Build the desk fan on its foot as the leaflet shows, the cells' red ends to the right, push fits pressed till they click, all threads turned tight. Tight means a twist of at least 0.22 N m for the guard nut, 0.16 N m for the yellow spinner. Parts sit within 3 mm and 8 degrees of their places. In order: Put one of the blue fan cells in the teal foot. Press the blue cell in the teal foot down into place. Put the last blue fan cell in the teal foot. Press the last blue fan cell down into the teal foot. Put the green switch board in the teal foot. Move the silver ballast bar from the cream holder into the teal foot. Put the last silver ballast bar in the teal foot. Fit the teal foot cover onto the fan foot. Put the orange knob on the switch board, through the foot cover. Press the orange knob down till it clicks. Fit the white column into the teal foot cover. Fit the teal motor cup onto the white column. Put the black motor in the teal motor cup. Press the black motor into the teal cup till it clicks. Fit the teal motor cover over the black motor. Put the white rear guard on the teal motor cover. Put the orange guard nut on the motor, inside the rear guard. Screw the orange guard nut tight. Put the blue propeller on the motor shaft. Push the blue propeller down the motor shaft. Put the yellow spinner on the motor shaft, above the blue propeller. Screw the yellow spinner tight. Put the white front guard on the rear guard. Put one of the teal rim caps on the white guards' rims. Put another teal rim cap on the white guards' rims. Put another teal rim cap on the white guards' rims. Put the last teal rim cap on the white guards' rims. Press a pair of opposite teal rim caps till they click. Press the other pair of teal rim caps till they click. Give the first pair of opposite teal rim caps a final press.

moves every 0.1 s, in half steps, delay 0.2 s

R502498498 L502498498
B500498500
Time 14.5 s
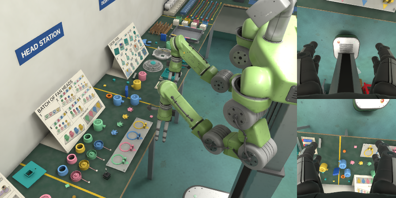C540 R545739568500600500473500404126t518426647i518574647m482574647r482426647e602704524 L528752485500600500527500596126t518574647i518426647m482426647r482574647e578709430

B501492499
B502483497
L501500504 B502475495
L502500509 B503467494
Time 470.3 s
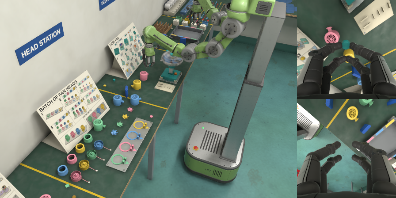C540 R604738782500600500461500592024t519480646i518520646m482520646r482480646e635703718 L509765654499600500549500413013t518513646i518483646m482495646r482504646e571716614

L493504496
hold
hold
hold
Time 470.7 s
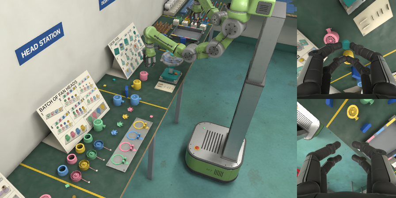C540 R603738782500600500461500592024t519480646i518520646m482520646r482480646e637703718 L508766653500600500549500413013t518513646i518483646m482495646r482504646e574716614

hold
hold
hold
hold
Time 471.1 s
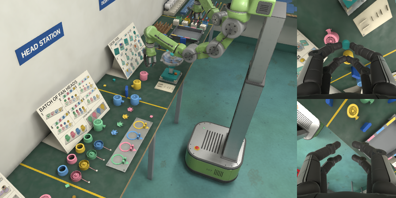C540 R605738782500600500461500592024t519480646i518520646m482520646r482480646e638703718 L510765654500600500549500413013t518513646i518483646m482495646r482504646e575717614

L500480498
L502456498500502500500
L506434499500506500500
L510422500500508500500
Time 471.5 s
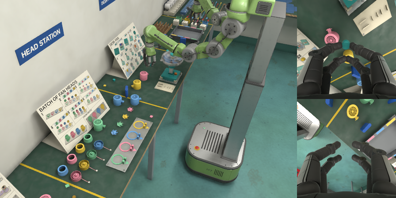C540 R603738782500600500461500592024t519480646i518520646m482520646r482480646e638703718 L509762654500600500549500413013t518513646i518483646m482495646r482504646e574716614

L521426508500508500500
L535438517500508500500
L555464529500510498500
L566490538498510498500
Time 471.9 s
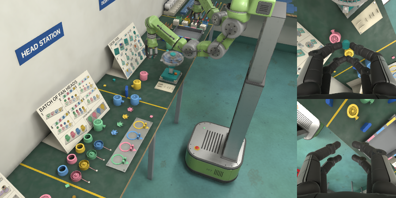C540 R604738782500600500461500592024t519480646i518520646m482520646r482480646e638703718 L512747655499600500544501410013t518513646i518483646m482495646r482504646e574710616

L553520529498506500500
L533540517500504500500
L515544505500504498500
L502534498
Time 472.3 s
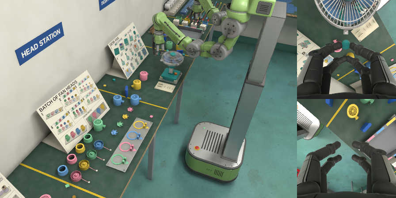C540 R604738782500600500461500592024t519480646i518520646m482520646r482480646e638703718 L524747662499600499539500408013t518513646i518483646m482495646r482504646e581710618

L501518496
hold
hold
Le510462492
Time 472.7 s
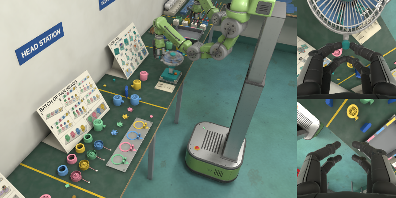C540 R604738782500600500461500592024t519480646i518520646m482520646r482480646e638703718 L525754663500600500538499407013t518513646i518483646m482495646r482504646e582715617

Le510460492
hold
L504502499
L512508502
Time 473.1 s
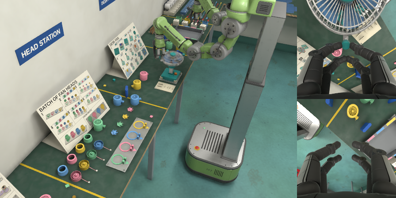C540 R604738782500600500461500592024t519480646i518520646m482520646r482480646e638703718 L525753663500600500538500407013t518513646i518483646m482495646r482504646e582715617

L514512503
L508514502
L504510499e502502500
Le502496500
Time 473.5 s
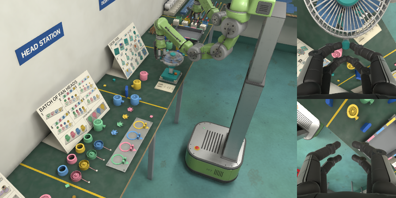C540 R604738782500600500461500592024t519480646i518520646m482520646r482480646e638703718 L527756664500600499538499407013t518513646i518483646m482495646r482504646e584717617

hold
hold
hold
L500502498
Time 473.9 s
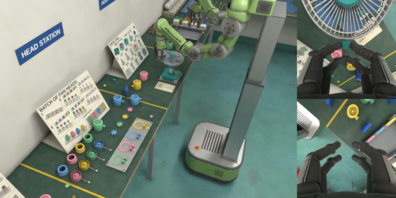C540 R604738782500600500461500592024t519480646i518520646m482520646r482480646e638703718 L527757664500600500538499407013t518513646i518483646m482495646r482504646e584717617

L500504498t500485493i500524489m500524486r500476486
Lt500495498i500508497m500509496r500491496
Lt500501500i500499500m500499500r500501500
Lt500501500m500499500r500501500
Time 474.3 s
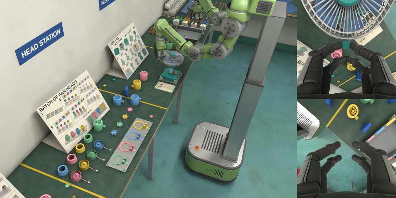C540 R604738782500600500461500592024t519480646i518520646m482520646r482480646e638703718 L527757664500600500538500407014t518513646i518483646m482495646r482505646e584717617

Lt500501500i500498500m500499500r500501500
Lt500502500i500498500m500498500r500502500
Lt500506500i500495500m500493500r500506500
Lt500507500i500494500m500488500r500513500
Lt500504500i500496500
Lt500500501i500499500
Lt500499500i500502500
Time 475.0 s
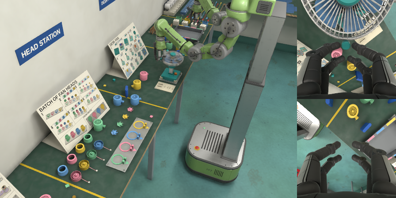C540 R604738782500600500461500592024t519480646i518520646m482520646r482480646e638703718 L527758664500600500538499407027t518520646i518477646m482487646r482512647e584717617

Lt500499500i500504501
Lm500499500
Li500502500
hold
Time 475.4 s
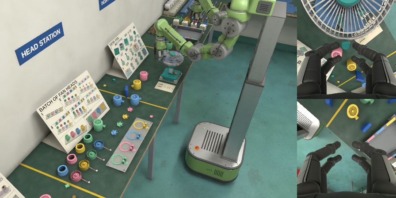C540 R604738782500600500461500592024t519480646i518520646m482520646r482480646e638703718 L527758664500600500538500407027t518520646i518477646m482480647r482520647e584717617

L501496496
L501478496
L501458496
L499432494502502500500
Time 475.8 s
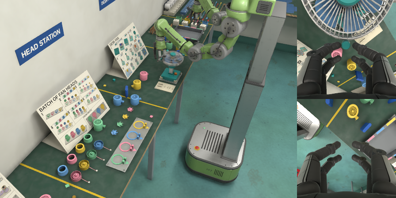C540 R604738782500600500461500592024t519480646i518520646m482520646r482480646e638703718 L527757664500600500538500407025t518520646i518479646m482480647r482520647e584717617

L496418487t500501500r500501500
L483424462500504500500
L472444435500506500500
L466472414500508500500
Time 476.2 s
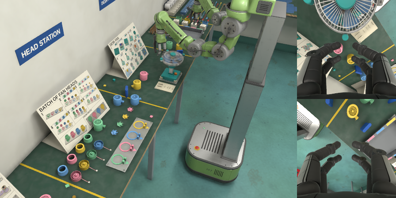C540 R604738782500600500461500592024t519480646i518520646m482520646r482480646e638703718 L526742662500600501536501407025t518521646i518479646m482480647r482521647e583709617

L464492403500508500500
L467496400498508500500
L475498401498506500500
L485522411500504500500
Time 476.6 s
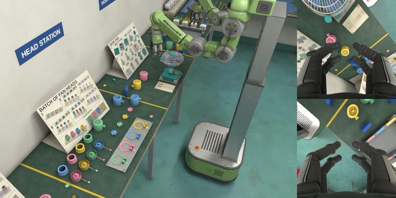C540 R604738782500600500461500592024t519480646i518520646m482520646r482480646e638703718 L518737643500600501531501405026t518521646i518479646m482480647r482521647e582703609

L490552429500504502500
L495578452
L499592473
L500592488
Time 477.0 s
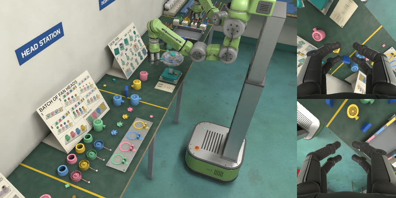C540 R604738782500600500461500592024t519480646i518520646m482520646r482480646e638703718 L515744626500600501527501404026t518521646i518479646m482480647r482521647e583707601

L499582494500500500500
L501566496
L502546498
L502524498
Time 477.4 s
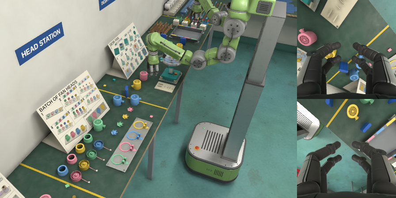C540 R604738782500600500461500592024t519480646i518520646m482520646r482480646e638703718 L514762624500600500527500404026t518521646i518479646m482480647r482521647e585719599

L502506498
hold
hold
hold
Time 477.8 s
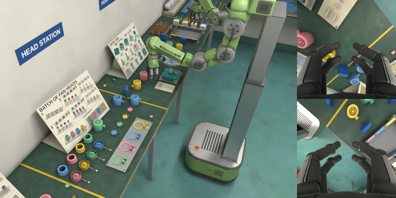C540 R604738782500600500461500592024t519480646i518520646m482520646r482480646e638703718 L514769624500600501527501404026t518521646i518479646m482480647r482521647e586722599

B504500500
B512501499
B522502499
B530503499
B538504499
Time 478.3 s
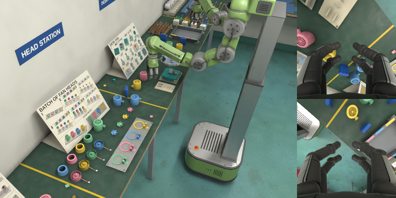C540 R603737782500600500461500592024t519480646i518520646m482520646r482480646e636703719 L513768624499600501527501404026t518521646i518479646m482480647r482521647e584722599

B543504499
B547504498
B550505498
B551505498
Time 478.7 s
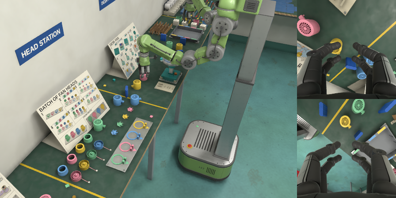C540 R587738787500600500462500592024t519480646i518520646m482520646r482480646e621703724 L497768630500600501527501404026t518521646i518479646m482480647r482521647e568722604

B550505499
B548504499
B544504498
B539503498
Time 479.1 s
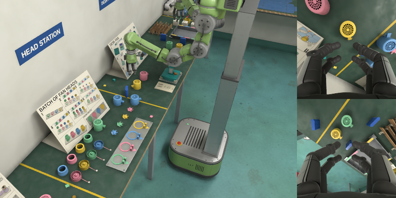C540 R567738794500600500462500593024t519480646i518520646m482520646r482480646e600703730 L476769637500600501526501404026t518521646i518479646m482480647r482521647e547722611

B533503499
B526503499
B517502499
B508501500
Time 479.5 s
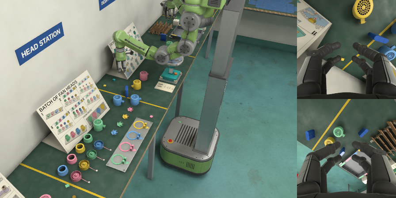C540 R550738800500600500462500593024t519480646i518520646m482520646r482480646e584703736 L458769644500600501526501403026t518521646i518479646m482480647r482521647e530723617

hold
hold
hold
hold
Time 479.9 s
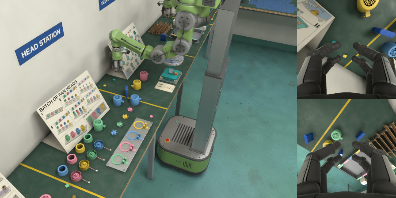C540 R546738801500600500463500593024t519480646i518520646m482520646r482480646e579703737 L454769645500600501526501403026t518521646i518479646m482480647r482521647e526723618

hold
hold
hold
hold
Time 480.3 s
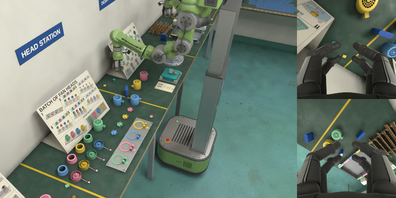C540 R547738801500600500463500593024t519480646i518520646m482520646r482480646e579703737 L455768645500600501526501403026t518521646i518479646m482480647r482521647e525722618

hold
hold
R500504498e498506502 L500506498e498506502
R498518498e498520502 L500520498e498518502
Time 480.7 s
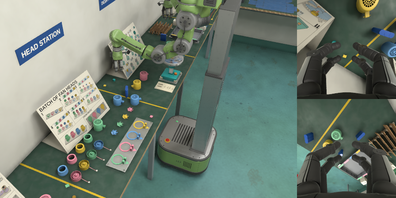C540 R546738801500600500463500593024t519480646i518520646m482520646r482480646e579703737 L454768645500600501526501403026t518521646i518479646m482480647r482521647e526722618

R500528498e498530502 L500528498e498528502
R500524498e498526502 L500524498e498526502
R502510498 L500510498e498514502
hold
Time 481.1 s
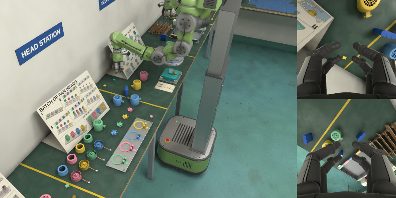C540 R546742801500600500463500593024t519480646i518520646m482520646r482480646e579707737 L454772645500600500526500403026t518521646i518479646m482480647r482521647e526726618

R503498496
L502500498
hold
hold
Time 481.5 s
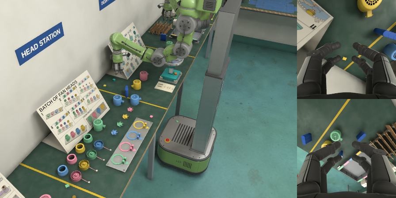C540 R546743801500600500463500593024t519480646i518520646m482520646r482480646e579708737 L454774645500600501526501403026t518521646i518479646m482480647r482521647e525728618

L489508502
L474518507
L457530512
L444540515
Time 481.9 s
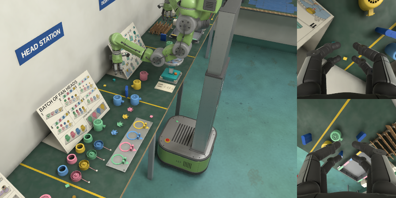C540 R546743801500600500463500593024t519480646i518520646m482520646r482480646e579709737 L453775646500600501526501403026t518521646i518479646m482480647r482521647e525728619

L442540517
L446536516500500502500
L467532510
L489530504
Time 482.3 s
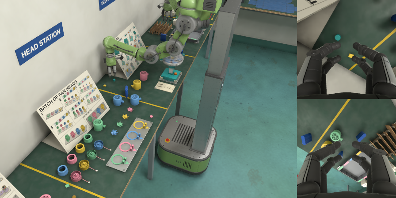C540 R546743801500600500463500593024t519480646i518520646m482520646r482480646e579709737 L442783649501600500526500403026t518521646i518479646m482480647r482521647e514725622

L500520498
hold
hold
hold
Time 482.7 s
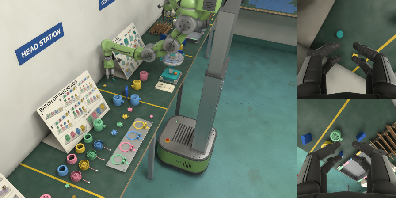C540 R546743801500600500463500593024t519480646i518520646m482520646r482480646e579709737 L437789650500600500526500403026t518521646i518479646m482480647r482521647e510723624

L504514511
L510530522500498500500
L513536525
L512534523
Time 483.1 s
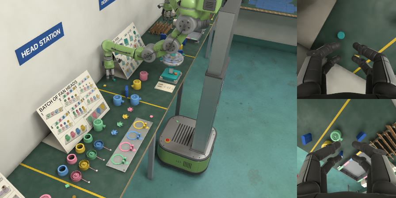C540 R546743801500600500463500593024t519480646i518520646m482520646r482480646e579709737 L438790651500600500526500403026t518521646i518479646m482480647r482521647e510724624

L508530512
L504524503
L502512498
hold
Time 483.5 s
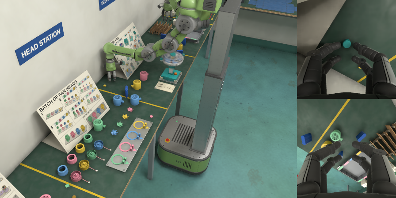C540 R546743801500600500463500593024t519480646i518520646m482520646r482480646e579709737 L440798656500600500527500404026t518521646i518479646m482480647r482521647e510724627

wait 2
Lt500498500i500502500m500503500r500496500
Lt500495500i500504500m500505500r500494500
Li500504500m500505500
Lt500495500i500504500m500505500r500494500
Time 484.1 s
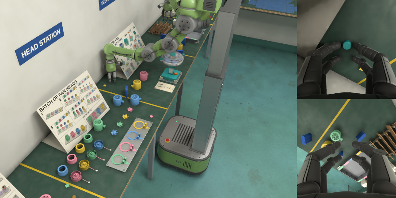C540 R546743801500600500463500593024t519480646i518520646m482520646r482480646e579709737 L440800656500600500527500404025t518521646i518480646m482480647r482521647e510724627

Lt500495500i500504500m500505500r500494500
Lt500501500i500499500m500505500r500494500
Lt500501500m500505500r500494500
Lm500505500r500494500
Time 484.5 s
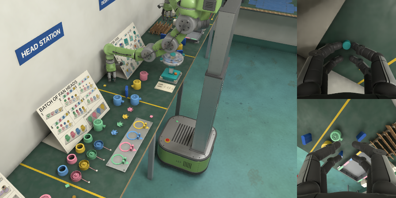C540 R546743801500600500463500593024t519480646i518520646m482520646r482480646e579709737 L440800656500600500527500404017t518516647i518483647m482486647r482513647e510724627

Lm500505500r500494500
Lm500505500
Lt500494498i500507498m500507497r500493497
Lt500485494i500520492m500518490r500481489
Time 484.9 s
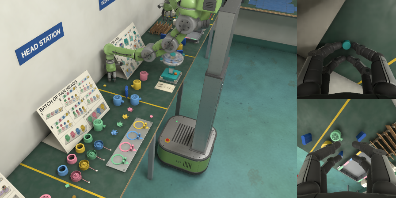C540 R546743801500600500463500593024t519480646i518520646m482520646r482480646e579709737 L440800656500600500527500404020t518517647i518482647m482492647r482507647e510724627

Lt500498499i500502499m500504498r500495498
Lt500491496i500513495m500515493r500484492
Lt500483492i500525488m500526485r500474484
Lt500479490i500531484m500532480r500468479
